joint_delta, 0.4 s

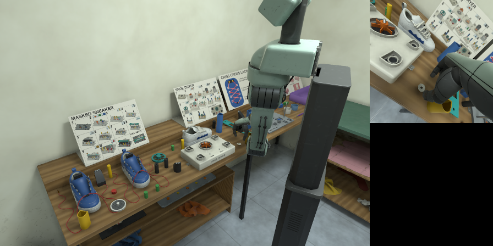R joints 79 23 80 32 -84 -58, 308 -547 73, 0 0 -100, 95 -32 0, 30, tips 20 22 148, 19 91 150, 8 53 89, -13 48 80. Torso joints 702. Base. Camera -89 890 952, 44 -76 -47, -87 -49 -1

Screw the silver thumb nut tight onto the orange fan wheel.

R500497495499508493499t500500500i500500500m500500500r500500500
